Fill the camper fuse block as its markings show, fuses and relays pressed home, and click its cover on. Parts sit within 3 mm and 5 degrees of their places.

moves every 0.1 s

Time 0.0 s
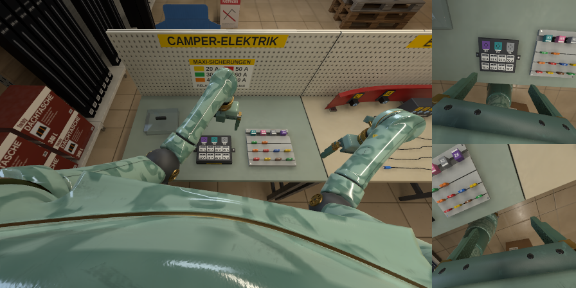C562 R621640306500600500599500484110e574605255 L508634339500600500599500484110e467598283

hold
R500502500e494501505 L500502500
R500508500e484503514 L500508500e500508500
R499515499e479508519 L499515500e500516500
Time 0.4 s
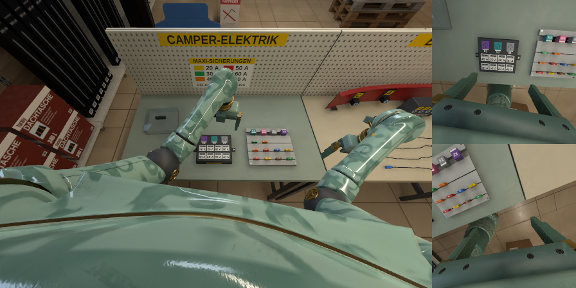C562 R621640306500600500599500484110e571604258 L508635339500600500599500483110e467597283

R499521500e480512519 L499522500e499521500
R499527500e483513516 L500527499e497523500
R500526499e487514512 L500525499e498522500
R500521499e491515510 L500520500e500521500
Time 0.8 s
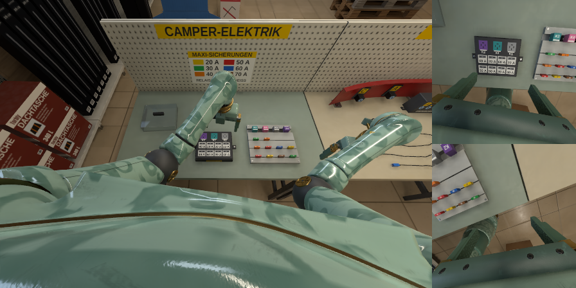C562 R622642306500600500599500484110e563600264 L508636339500600500599500484110e466598283

R500519500e493515509 L500519500e501521500
R499519500e494516508 L500519500e501521500
R500519500e494516508 L500520499e500521500
R500520499e494515508 L500520499e500521500
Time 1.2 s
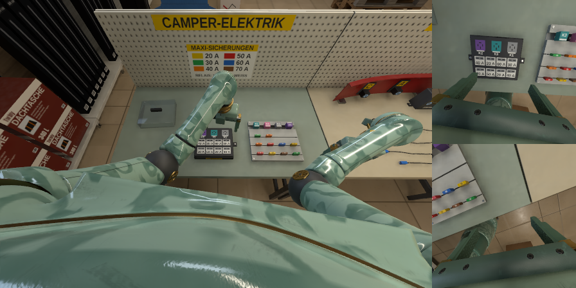C562 R621642305500600500599500484110e560598268 L508636338500600500599500484110e466598282

R500518499e494514509 L500518500e501521500
R499513500e494512511 L500513500e505520499
Re494505510 Le504512499
hold
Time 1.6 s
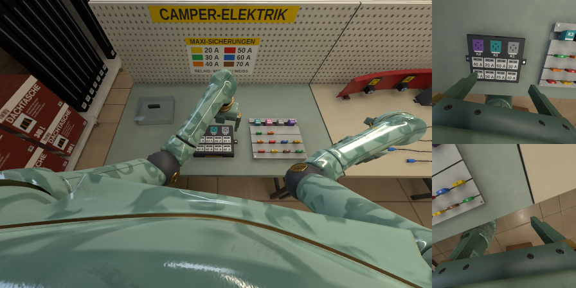C562 R621639305500600500599500484110e557596271 L508634338500600500599500484110e467599281

R500499499
hold
hold
hold
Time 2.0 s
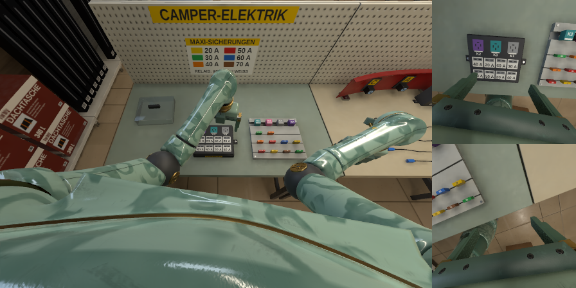C562 R621640305501600500599499484110e557596271 L508634338500600500599500484110e467599281

Le495500503
Le492499506
hold
hold
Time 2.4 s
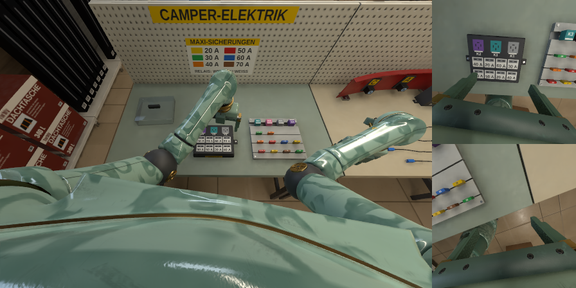C562 R621640305501600500599499484110e557596271 L508634338500600500599500483110e465599283

hold
B502500504
B506502517
B512504535
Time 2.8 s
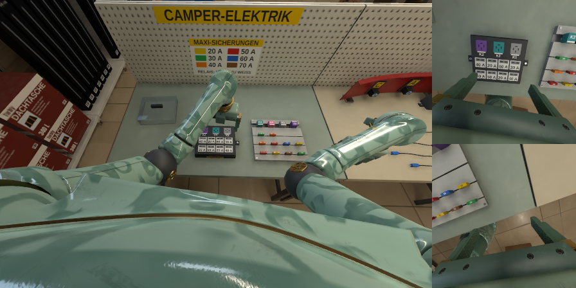C562 R621640305500600501599500484110e558596271 L508634338500600500599500484110e466599284

B518506550
B521507558
B522507562
B521507559
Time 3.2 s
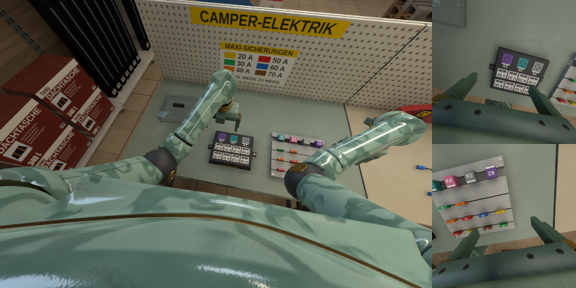C562 R621640305501600500599499484110e558596268 L508635338500600500599500484110e467599282

B517506549
B512504535
B507501518
hold
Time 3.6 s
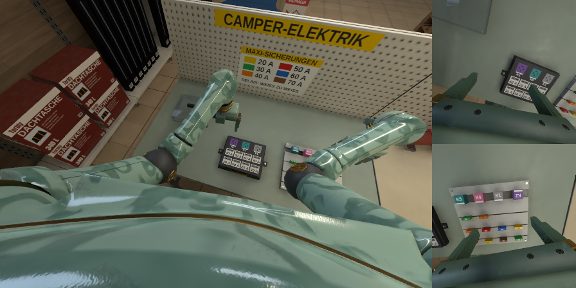C562 R621640305501600500599499484110e558596271 L508635338500600500599500484110e466599282

hold
hold
hold
hold
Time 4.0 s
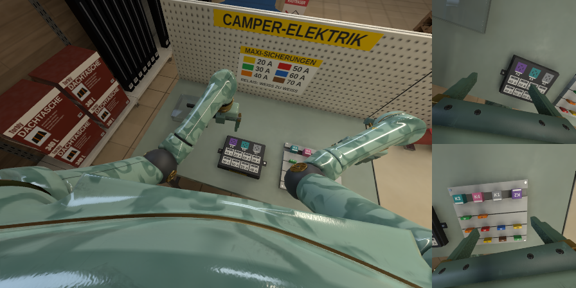C562 R621640305501600500599499484110e558596271 L508634338500600500599500484110e465599283

hold
hold
hold
hold
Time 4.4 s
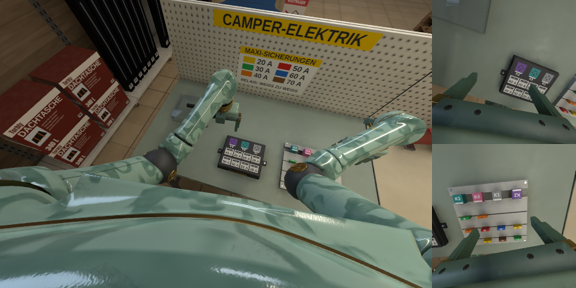C562 R621640305501600500599500484110e557596271 L508634338500600500599500484110e465599283

hold
R501499499
R503499498499498498500
R508497497497495496500
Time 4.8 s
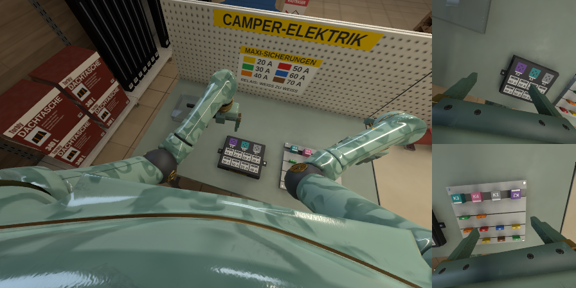C562 R622640304503600499599497486110e557596271 L508634338500600500599500484110e465599283

R512496496494493493500
R518493495492490490500e507504496
R523490494490487488500e510505494
R526487493487485486500e511505494
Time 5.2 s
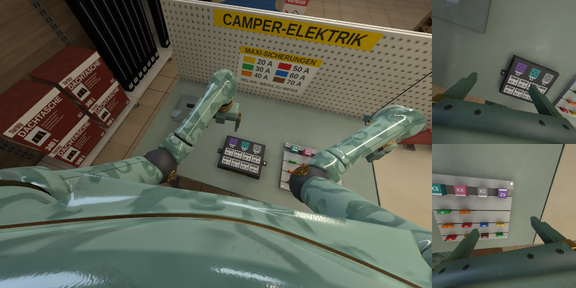C562 R631636302519597487598481504110e560597270 L508634338500600500599500484110e465599283

R530484493484482483500e512505493
R533479495481479481500e513506492
R535472497478477480500e514506490
R535466499475476478500e516507489
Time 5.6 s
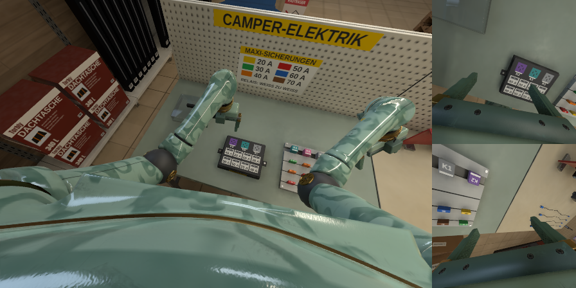C562 R645626300553580471582462544110e566600267 L508634338500600500599500484110e465599283

R533461504471474476500e517507487
R529456510466473473500e518507485
R522452518462472472500e519507483
R512450526458473470500e520507482
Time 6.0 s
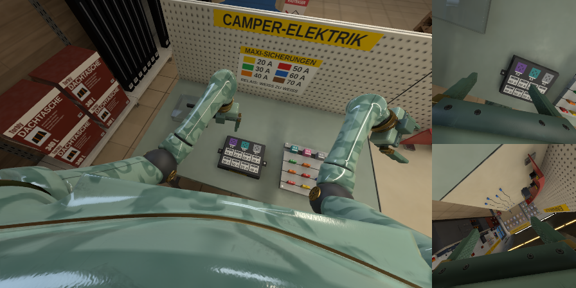C562 R656606307590533470539474588110e574602260 L508634338500600500599500484110e465599283

R500451534454473468500e521506480
R486457543451474465500e521506478
R470467549449475462500e522505477
R452481553447477458500e523504475
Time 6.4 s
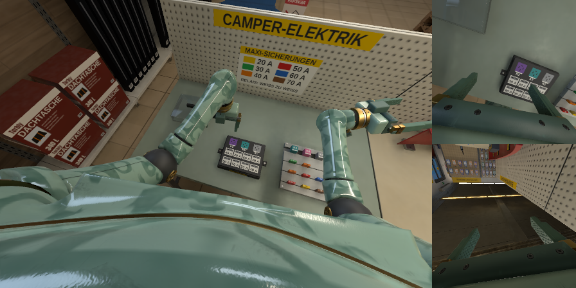C562 R647589326595469507505537593110e583605252 L508634338500600500599500484110e465599283

R434497552446478454500e524502474
R418516547448478449500e524500473
R412538542453474449500e527496476
R430556540459468464500e532490486
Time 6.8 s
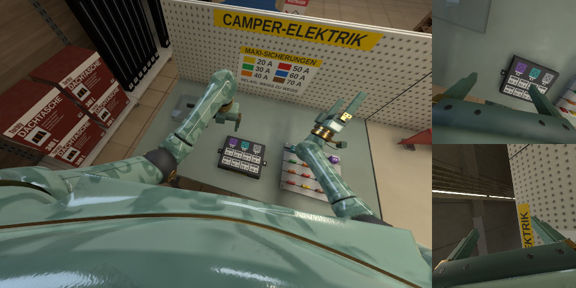C562 R613601346544444570526583550110e593605241 L508634338500600500599500484110e465599283

R465560540465468487500
R495553537469472505500
R509546530470478514500
R512540521470483515500
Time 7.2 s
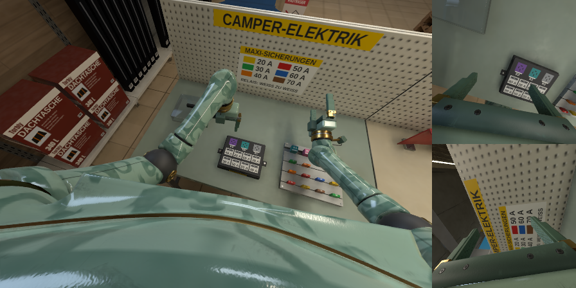C562 R610624360513485598507599514110e606597243 L508634338500600500599500484110e465599283

R509537513471486513500
R506534506471488511500
R501533501470489510500
R497533495469490509500
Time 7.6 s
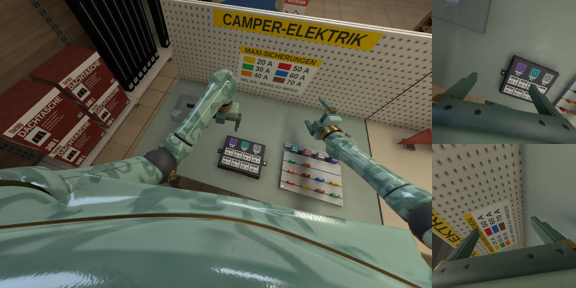C562 R612639362494530595492595470110e615588246 L508634338500600500599500484110e465599283

R497532488469493507500
R500529482469495506500e512481510
R503526476469497505500e514476513
R510522471470500503500e512477511
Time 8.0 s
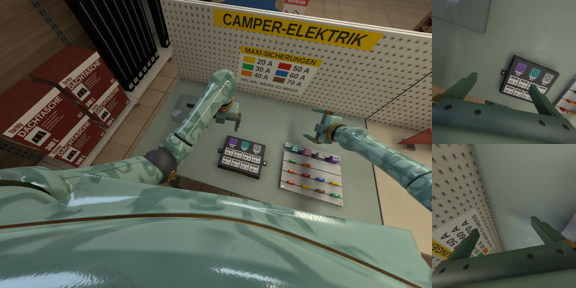C562 R613652353485568572487571430110e621579251 L508634338500600500599500484110e465599283

R514519467471501501500e509481508
R518514465473503500500e509480507
R520509464475504499500e509481506
R522505464477505498500e508482504
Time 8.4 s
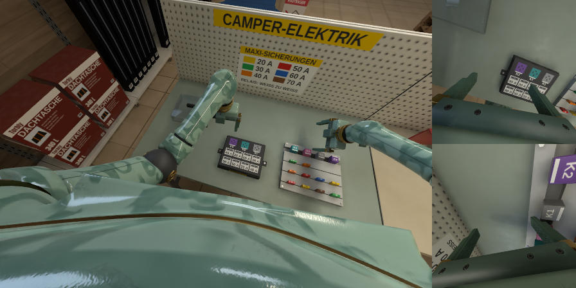C562 R621657338489590541482539410109e625570253 L508634338500600500599500484110e465599283

R522502465478506497500e506485503
R521501465480505497500e505488502
R520498469483505497500e504489501
R518496473486505497500e504489501
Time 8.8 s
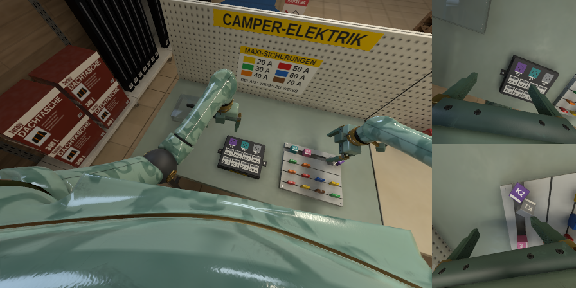C562 R630657323495599515475513404110e628565254 L508634338500600500599500484110e465599283

R515496477488504497500
R513496481490504497500
R510496485492503497500
R507496489495502498500
